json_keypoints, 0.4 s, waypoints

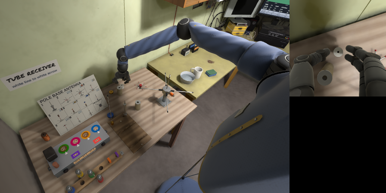R 973 -312 899, 31 -22 -92, -57 -82 1, 46, tips 0 -35 177, 15 33 178, -15 33 178. Base. Camera 269 427 1837, 35 -57 -74, -81 -58 6
{"arm": {"points": [936.1, -285.3, 1009.7, 992.1, -285.3, 898.6, 954.4, -339.1, 899.0], "thumb": [0.0, -34.8, 176.5], "index": [15.2, 33.4, 177.9], "middle": [-15.2, 33.4, 177.9]}, "base": [0.0, 0.0, 0.000]}

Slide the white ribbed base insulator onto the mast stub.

{"arm": {"points": [934.1, -285.8, 961.7, 990.1, -285.9, 850.6, 952.3, -339.6, 851.1], "thumb": [0.0, -35.4, 176.9], "index": [15.2, 33.8, 178.1], "middle": [-15.2, 33.3, 177.9]}, "base": [0.0, -0.1, 0.000]}
